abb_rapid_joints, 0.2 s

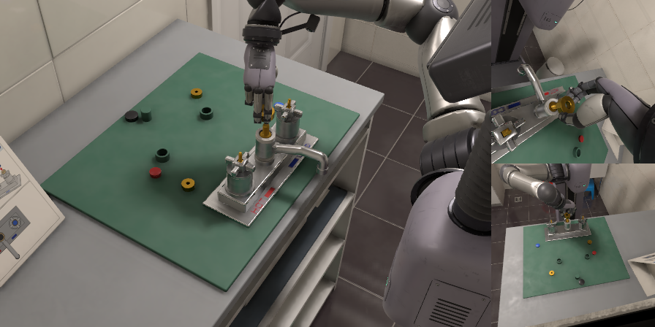R joints 136 65 59 98 -35 -89 -73, 405 -199 156, 1 -1 -100, -26 97 -1, 26, tips 12 19 104, 20 59 105, 5 58 105, -9 36 47. Torso joints 612. Camera 148 544 815, 26 -66 -71, -93 -37 1
MoveAbsJ [136.4,65.2,59.0,97.8,-35.5,-89.3,-73.0], vmax, fine, tool0;
g_MoveTo 26.4;
Set_thumb [12.0,19.4,104.3];
Set_index [19.9,59.0,105.5];
Set_middle [5.2,57.8,104.7];
Set_ring [-8.5,35.9,46.8];
Set_torso [612.3];

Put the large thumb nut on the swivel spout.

MoveAbsJ [136.2,65.0,59.3,98.3,-34.6,-89.6,-73.7], vmax, fine, tool0;
g_MoveTo 11.7;
Set_thumb [13.8,34.8,100.0];
Set_index [18.7,49.3,103.3];
Set_middle [5.0,52.0,102.8];
Set_ring [-8.5,35.9,46.7];
